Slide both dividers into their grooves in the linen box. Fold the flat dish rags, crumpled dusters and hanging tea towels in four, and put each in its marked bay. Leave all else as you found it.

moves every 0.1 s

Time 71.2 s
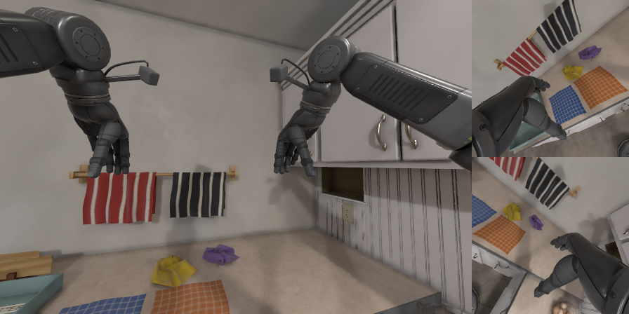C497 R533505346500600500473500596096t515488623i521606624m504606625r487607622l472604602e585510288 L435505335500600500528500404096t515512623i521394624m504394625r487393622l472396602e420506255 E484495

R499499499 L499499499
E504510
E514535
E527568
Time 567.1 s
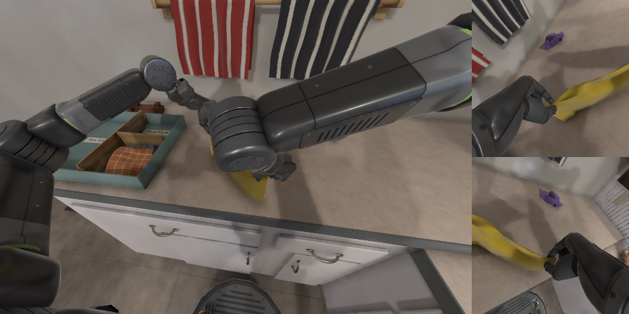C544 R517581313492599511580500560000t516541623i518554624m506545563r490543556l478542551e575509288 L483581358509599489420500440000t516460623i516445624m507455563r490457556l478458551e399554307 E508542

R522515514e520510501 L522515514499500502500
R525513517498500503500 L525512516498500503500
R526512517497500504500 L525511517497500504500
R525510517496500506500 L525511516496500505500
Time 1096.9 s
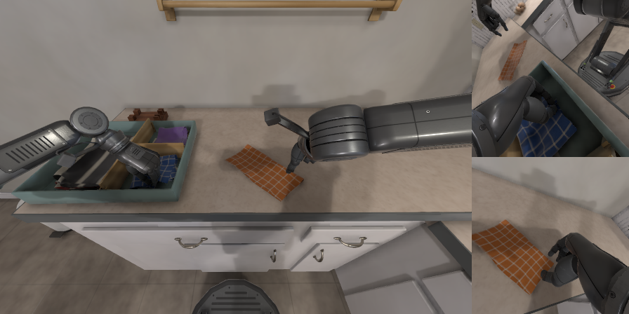C544 R541584328487598512549496587021t515522624i516572626m506544574r490541566l479539559e611522284 L432607328493600501402493516000t516461623i516445624m507455563r490457556l478458551e373562270 E500542

L500485500500500499500
L500479501t501487495
L500475501500499498500
L500474502499498498500
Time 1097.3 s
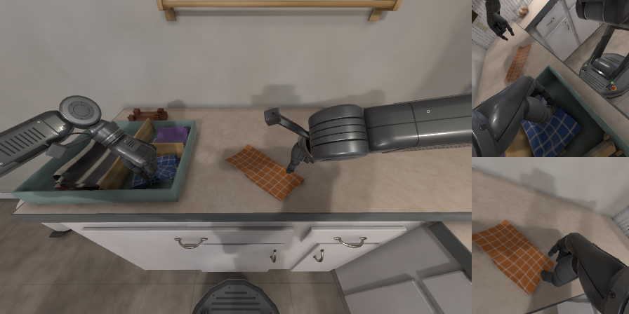C544 R541584328487598512549496587021t515522624i516572626m506544574r490541566l479539559e611522283 L432600328494600501401494516000t516460623i516445624m507455563r490457556l478458551e373560270 E500542

L499474505498497499500
L499475507496496499500
L498475510495495499500
L498475511494494499500
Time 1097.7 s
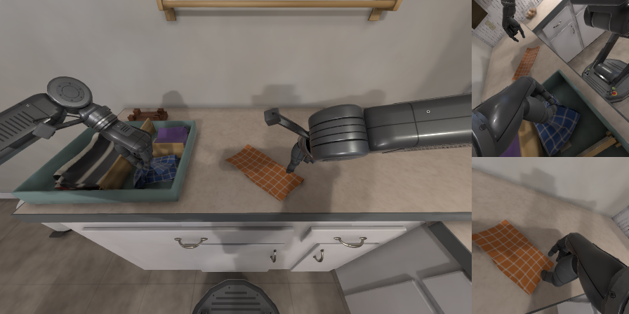C544 R541584328487598512549496587021t515522624i516572626m506544574r490541566l479539559e611522283 L431590331497600495401497510000t515460623i516445624m507455563r490457556l478458551e374558273 E500542

L498474512494493499500
L499475512494493499500e508490512
L499475511494493499500e508487512
L499475510494494498500
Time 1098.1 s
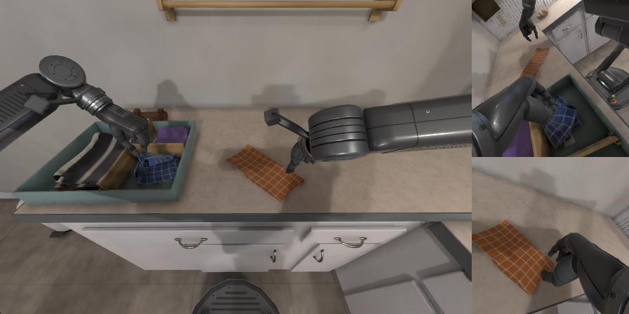C544 R541584328487598512549496587021t515522624i516572626m506544574r490541566l479539559e611522283 L430580336499599487400499501000t515460623i516445624m507455563r490457556l478458551e377554278 E500542

L500475509495493498500
L500474508495493498500
L500474507495493498500
L500474507495492498500
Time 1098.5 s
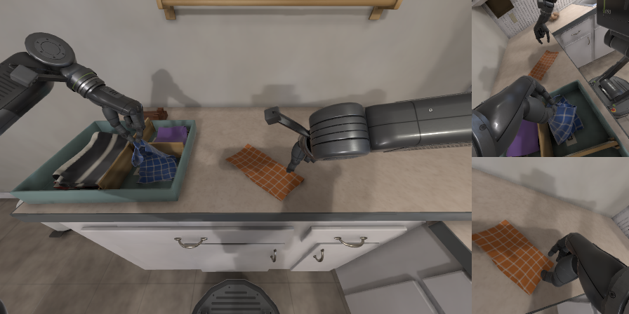C544 R541584328487598512549496587021t515522624i516572626m506544574r490541566l479539559e611522283 L430570339504598480400503491000t515460623i516445624m507455563r490457556l478458551e380550282 E500542

L500474507495492497500
L500475506495491497500
L500475505495492497500
L500477504496492498500
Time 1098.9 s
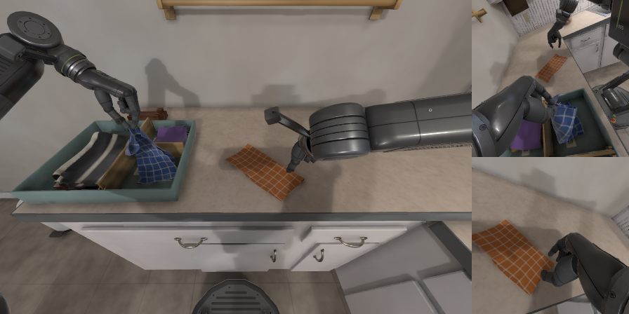C544 R541584328487598512549496587021t515522624i516572626m506544574r490541566l479539559e611522283 L430561341511596474402505480000t515460623i516445624m507455563r490457556l478458551e383547284 E500542

L500481504497494498500
L500485503497495498500
L501491501
hold
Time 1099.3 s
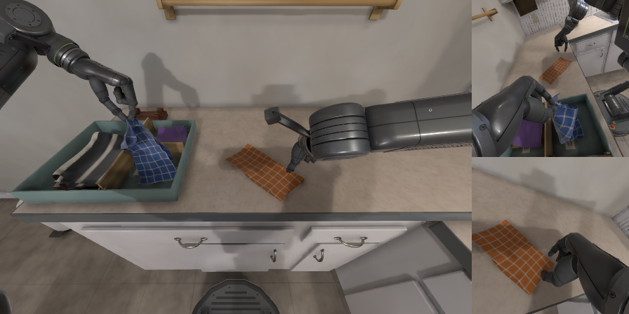C544 R541584328487598512549496587021t515522624i516572626m506544574r490541566l479539559e611522283 L430556343514595471404507474000t515460623i516445624m507455563r490457556l478458551e385545286 E500542

hold
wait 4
R502498499501499501500 L501493499500498499500
R503497500501497503500e508501493 L500486499500496498500
R505496501502495505500 L501477498499494496500
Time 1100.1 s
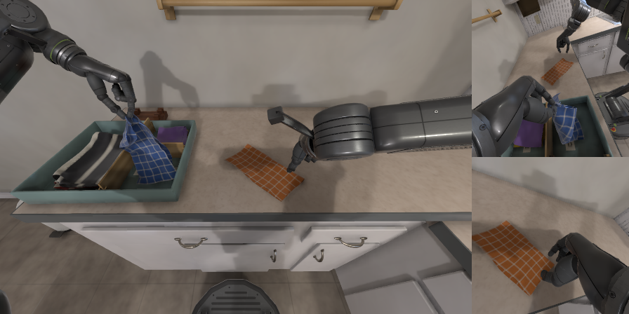C544 R541584328484598512547496588021t515522624i516572626m506544574r490541566l479539559e612523282 L430553343517594472405508471000t515460623i516445624m507455563r490457556l478458551e385545286 E500542

R506496502503494506500 L502472498499493495500
R507496503504493507500 L503471498499492495500
R507495504504493507500 L503470499499491495500
R507494505504493508500 L504471499499490495500
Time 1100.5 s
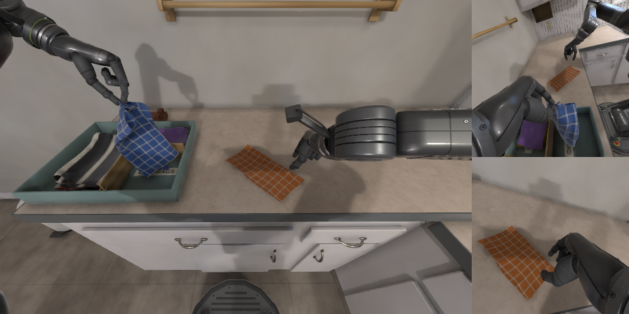C544 R543583330476596515541496591021t515522624i516572626m506544574r490541566l479539559e620528276 L431544343525593473408514462000t515460623i516445624m507455563r490457556l478458551e384542285 E500542

R506494505503493509500 L504472499500490496500e498490494
R505493505503493509500 L506475498500491496500e498490495
R505493505503493510500 L508477499500491497500e499491496
R504492506502493510500 L512480500501491497500e499493497
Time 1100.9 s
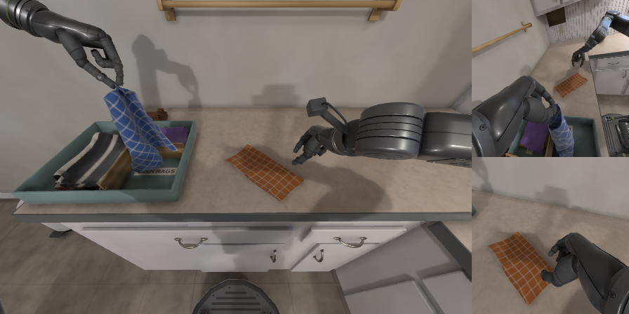C544 R544580332461591515531497595021t515522624i516572626m506544574r490541566l479539559e627534269 L434533343534591476416519449000t515460623i516445624m507455563r490457556l478458551e384539283 E500542

R504492507502493511500 L516480501501491498500
R504492507502493511500 L521481501501491498500
R504493507502493511500 L524481501502491498500
R503493507501493511500 L526483502502492498500
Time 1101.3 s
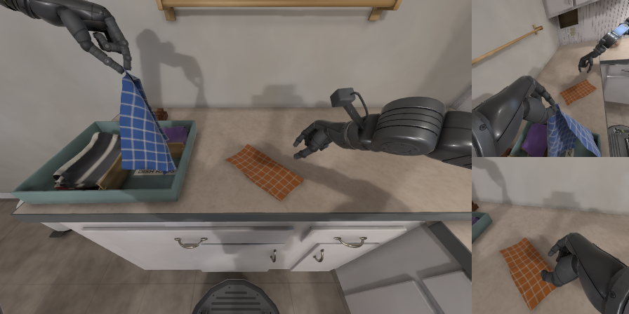C544 R545577335448584513522499598021t515522624i516572626m506544574r490541566l479539559e631540262 L442526344539590483423522440000t515460623i516445624m507455563r490457556l478458551e384536283 E500542

R503492508501494511500 L527486502502492498500
R503491508501495511500 L528489503502491498500
R502492508502495510500 L528491503502491499500
R502493507502495509500 L527494502501492499500e503492500
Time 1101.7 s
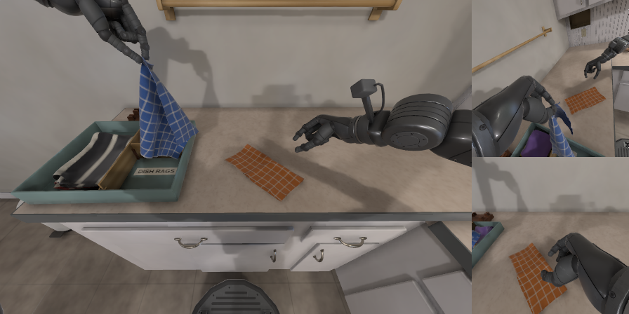C544 R545574339436576510515500599021t515522624i516572626m506544574r490541566l479539559e633544259 L453522346542590489430524432000t515460623i516445624m507455563r490457556l478458551e385534283 E500542

R501494506501495508500 L526497502501492500500
R501494506500496508500 L526499502501492500500
R500493507500496508500 L527499503501491500500
R500494507501496507500 L527499503501492500500
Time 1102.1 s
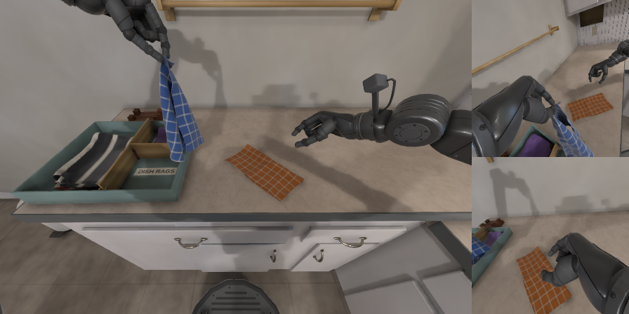C544 R545571341428569506509501600021t515522624i516572626m506544574r490541566l479539559e634546258 L463522348543590495438525425000t515460623i516445624m507455563r490457556l478458551e387531284 E500542

R500494507501497507500 L527499503501492500500
R499494506501497507500 L528500503501492500500
R499494506501497506500 L529500503501492500500
R498494506501497506500 L529500503500492500500e512487505
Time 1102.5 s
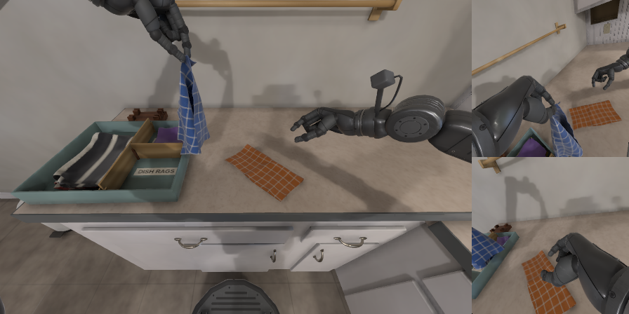C544 R545569344422562504505500600021t515522624i516572626m506544574r490541566l479539559e634547259 L474522349543590500446525420000t515460623i516445624m507455563r490457556l478458551e390528286 E500542

R498494506500497506500 L529500504500492500500e513486505
R498494505500498506500 L530500503501493500500e515485506
R498494505501498505500 L531500503501493501500
R497495505501498504500 L529500503501493501500
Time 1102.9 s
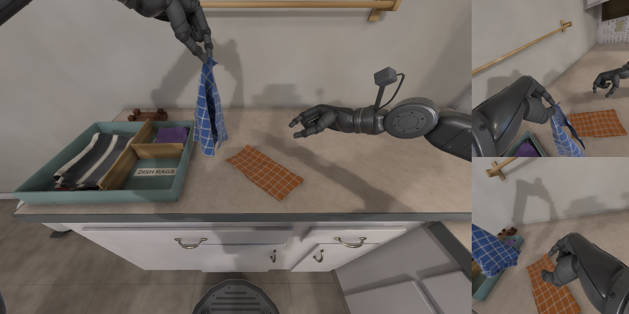C544 R544567346417556501501500600021t515522624i516572626m506544574r490541566l479539559e633547260 L486523351542591504454525415000t515460623i516445624m507455563r490457556l478458551e396523288 E500542

R497495505500498504500 L527501503500493501500
R497496503 L522501503500495501500
R497497502500499502500 L517500502500496501500
L509499500
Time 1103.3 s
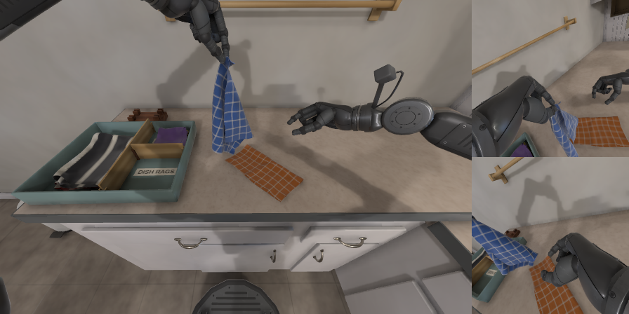C544 R543566348415553499499500600021t515522624i516572626m506544574r490541566l479539559e632548262 L494524353540591507459524412000t515460623i516445624m507455563r490457556l478458551e402519291 E500542

L502499499
hold
hold
hold
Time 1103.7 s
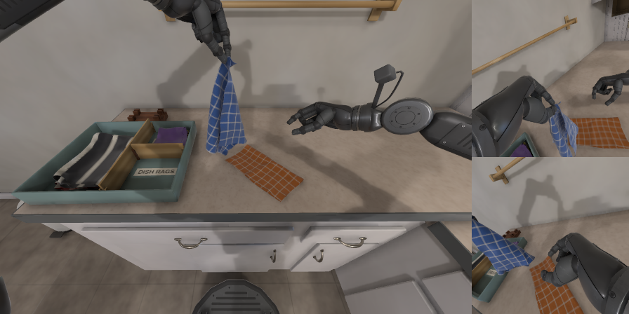C544 R543566348415553499499500600021t515522624i516572626m506544574r490541566l479539559e633548262 L495524353540591507460524412000t515460623i516445624m507455563r490457556l478458551e403518291 E500542

hold
L497499498
hold
hold
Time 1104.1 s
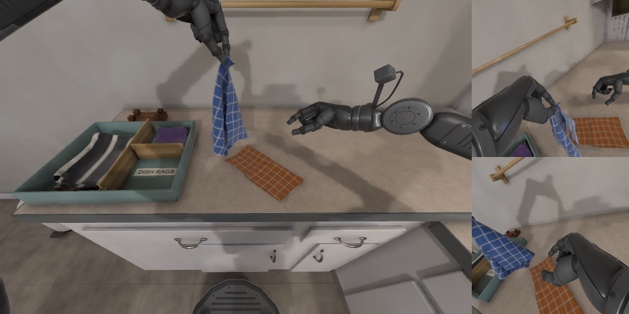C544 R543566348415553499499500600021t515522624i516572626m506544574r490541566l479539559e632548262 L494524353540591507460524412000t515460623i516445624m507455563r490457556l478458551e403519291 E500542

hold
hold
hold
B500495500
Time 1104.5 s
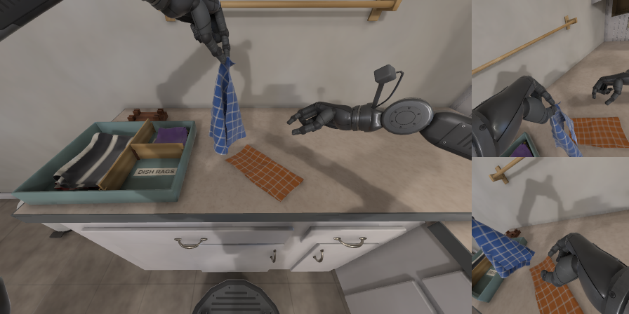C544 R543566348415553499499500600021t515522624i516572626m506544574r490541566l479539559e632548262 L494524353540591507460524412000t515460623i516445624m507455563r490457556l478458551e403519291 E500542

B500485500
B500474500
B499465500
B499456500
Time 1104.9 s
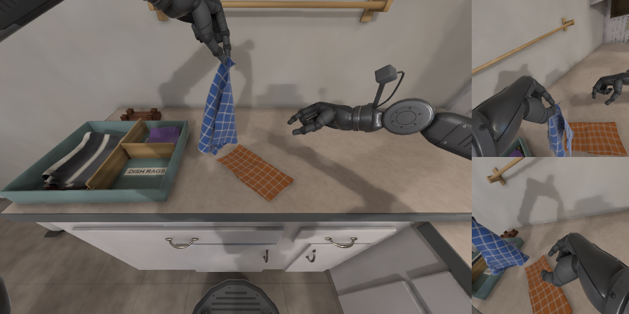C544 R544566348415553499499500600021t515522624i516572626m506544574r490541566l479539559e632548262 L495524353541591507460524412000t515460623i516445624m507455563r490457556l478458551e402519291 E500542

B499450500
B500444500
B500442500
B499441500
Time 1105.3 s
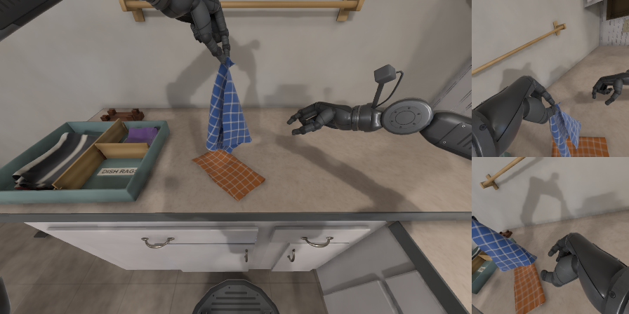C544 R543566348415553499499500600021t515522624i516572626m506544574r490541566l479539559e633548262 L494524353540591507460524412000t515460623i516445624m507455563r490457556l478458551e403519291 E500542

B499441500
B499443500
B499449500
B499456500
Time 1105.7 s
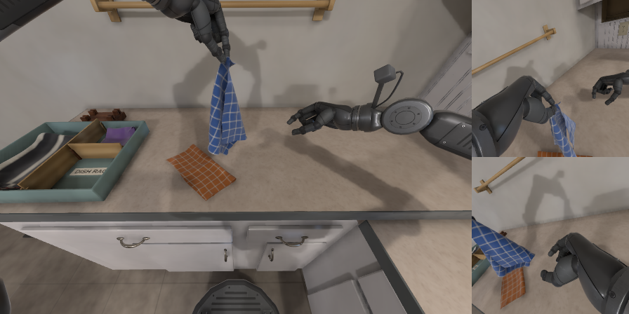C544 R543567348415553499499500600021t515522624i516572626m506544574r490541566l479539559e629548262 L494524353540591507460524412000t515460623i516445624m507455563r490457556l478458551e399519291 E500542

B500464500
B500473501
B500483501
hold
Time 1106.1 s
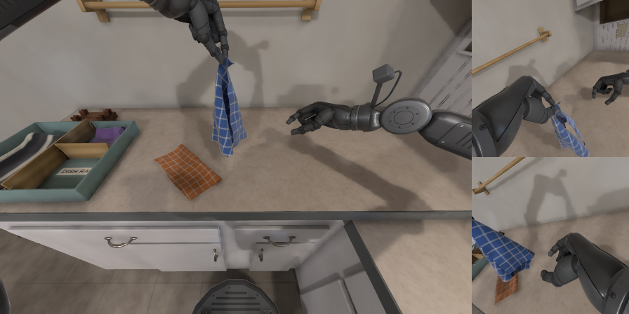C544 R542566348415553499499500600021t515522624i516572626m506544574r490541566l479539559e631548262 L493524353540591507460524412000t515460623i516445624m507455563r490457556l478458551e400519291 E500542

hold
hold
hold
hold
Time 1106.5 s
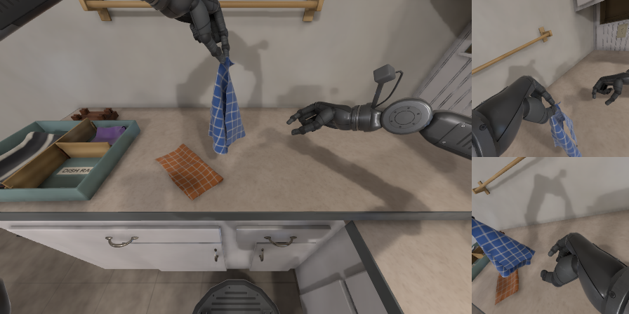C544 R543566348415553499499500600021t515522624i516572626m506544574r490541566l479539559e633548262 L494524353540591507460524412000t515460623i516445624m507455563r490457556l478458551e403519291 E500542

hold
hold
hold
hold
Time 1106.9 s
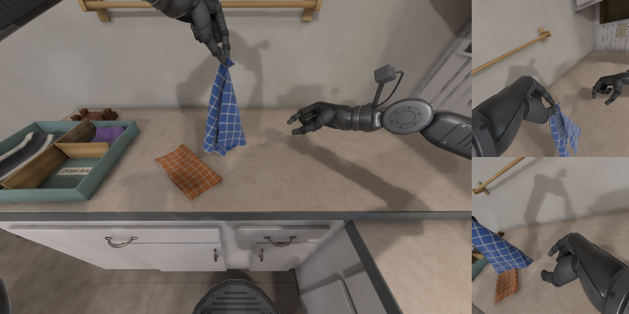C544 R543566348415553499499500600021t515522624i516572626m506544574r490541566l479539559e632548262 L494524353540591507460524412000t515460623i516445624m507455563r490457556l478458551e403519291 E500542

hold
hold
hold
hold
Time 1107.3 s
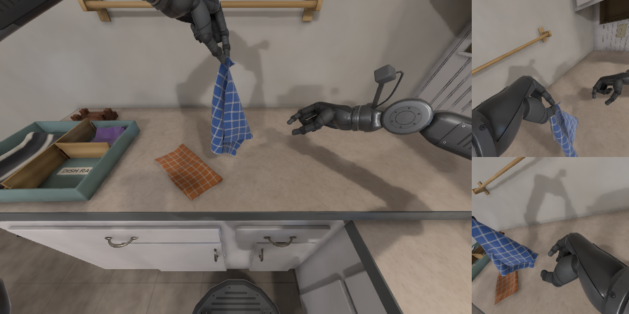C544 R543566348415553499499500600021t515522624i516572626m506544574r490541566l479539559e632548262 L494524353540591507460524412000t515460623i516445624m507455563r490457556l478458551e403519291 E500542

hold
hold
hold
hold
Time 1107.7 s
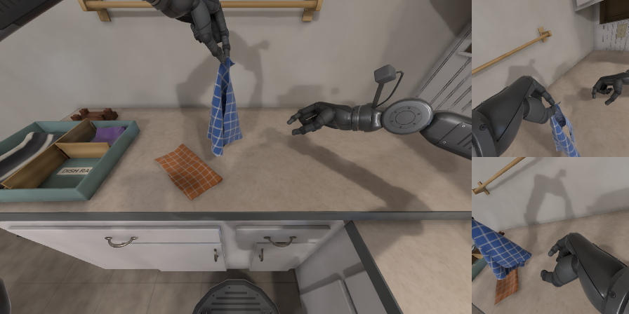C544 R543566348415553499499500600021t515522624i516572626m506544574r490541566l479539559e632548262 L494524353540591507460524412000t515460623i516445624m507455563r490457556l478458551e403519291 E500542

hold
hold
hold
hold
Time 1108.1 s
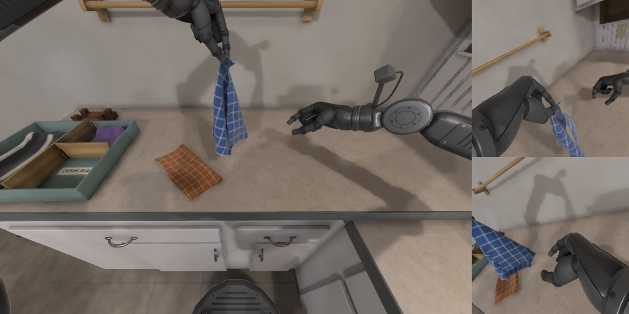C544 R543566348415553499499500600021t515522624i516572626m506544574r490541566l479539559e632548262 L494524353540591507460524412000t515460623i516445624m507455563r490457556l478458551e403519291 E500542

hold
hold
hold
hold
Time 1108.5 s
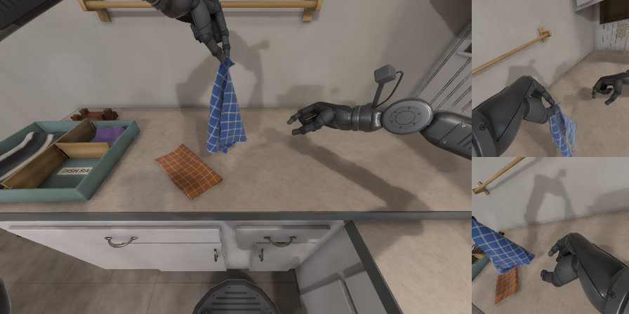C544 R543566348415553499499500600021t515522624i516572626m506544574r490541566l479539559e632548262 L494524353540591507460524412000t515460623i516445624m507455563r490457556l478458551e403519291 E500542

hold
hold
hold
hold
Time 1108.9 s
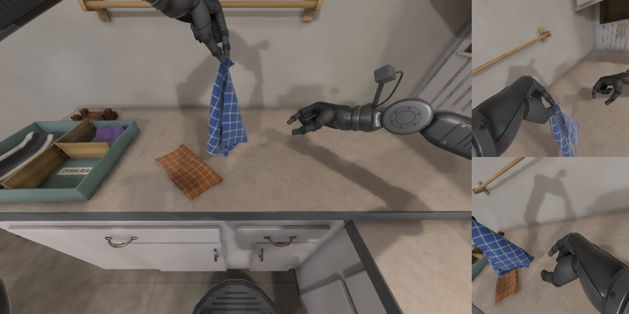C544 R543566348415553499499500600021t515522624i516572626m506544574r490541566l479539559e632548262 L494524353540591507460524412000t515460623i516445624m507455563r490457556l478458551e403519291 E500542

hold
hold
hold
hold
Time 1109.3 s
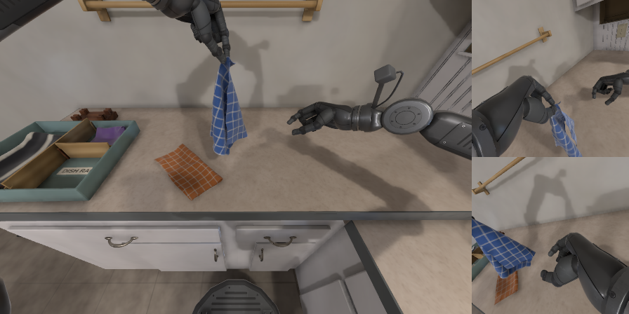C544 R543566348415553499499500600021t515522624i516572626m506544574r490541566l479539559e632548262 L494524353540591507460524412000t515460623i516445624m507455563r490457556l478458551e403519291 E500542

hold
hold
hold
hold
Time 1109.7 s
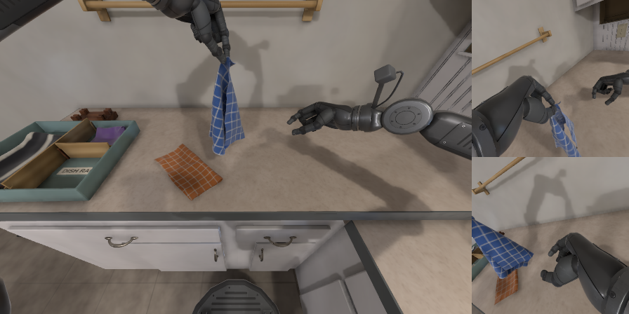C544 R543566348415553499499500600021t515522624i516572626m506544574r490541566l479539559e632548262 L494524353540591507460524412000t515460623i516445624m507455563r490457556l478458551e403519291 E500542

hold
hold
hold
hold
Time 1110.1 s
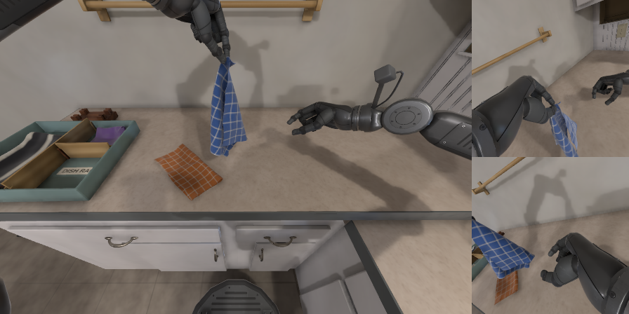C544 R543566348415553499499500600021t515522624i516572626m506544574r490541566l479539559e632548262 L494524353540591507460524412000t515460623i516445624m507455563r490457556l478458551e403519291 E500542

hold
hold
hold
hold
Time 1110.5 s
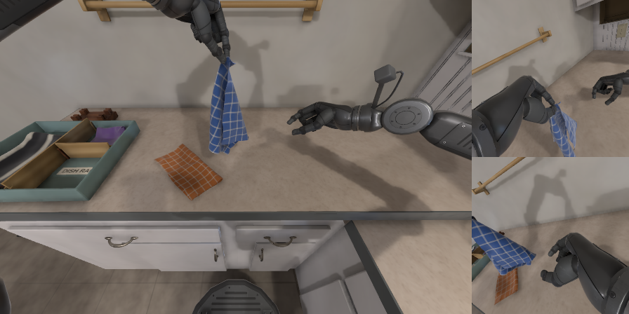C544 R543566348415553499499500600021t515522624i516572626m506544574r490541566l479539559e632548262 L494524353540591507460524412000t515460623i516445624m507455563r490457556l478458551e403519291 E500542

hold
hold
hold
hold
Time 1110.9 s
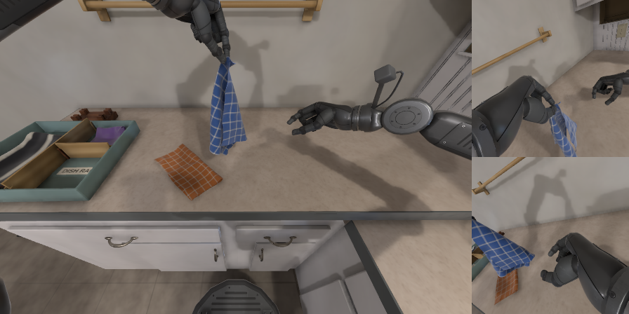C544 R543566348415553499499500600021t515522624i516572626m506544574r490541566l479539559e632548262 L494524353540591507460524412000t515460623i516445624m507455563r490457556l478458551e403519291 E500542

hold
hold
hold
hold
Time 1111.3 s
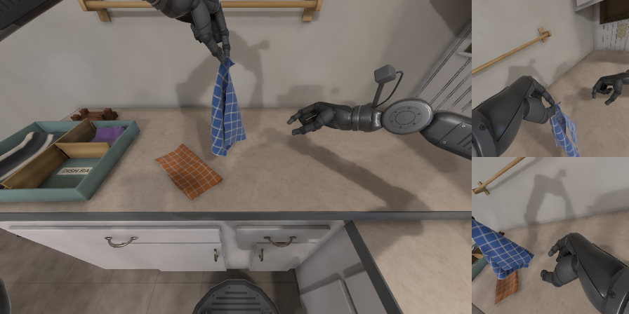C544 R543566348415553499499500600021t515522624i516572626m506544574r490541566l479539559e632548262 L494524353540591507460524412000t515460623i516445624m507455563r490457556l478458551e403519291 E500542

hold
hold
hold
hold
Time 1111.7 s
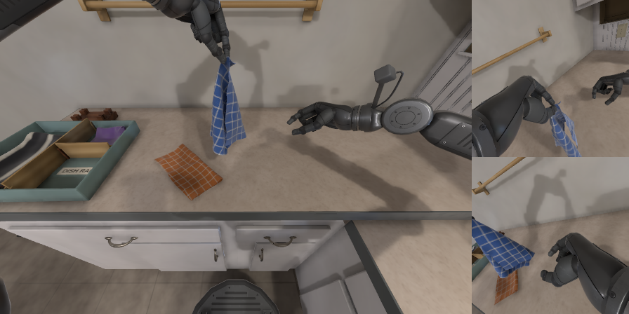C544 R543566348415553499499500600021t515522624i516572626m506544574r490541566l479539559e632548262 L494524353540591507460524412000t515460623i516445624m507455563r490457556l478458551e403519291 E500542

hold
hold
hold
hold
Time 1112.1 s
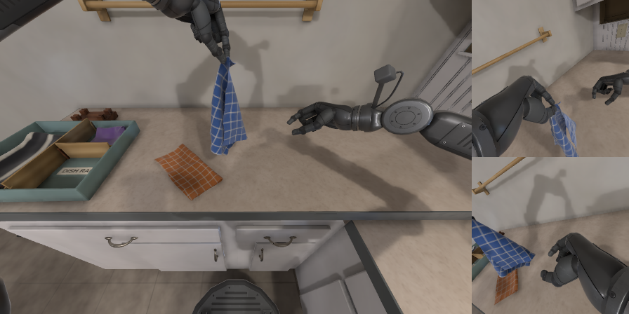C544 R543566348415553499499500600021t515522624i516572626m506544574r490541566l479539559e632548262 L494524353540591507460524412000t515460623i516445624m507455563r490457556l478458551e403519291 E500542

hold
hold
hold
hold
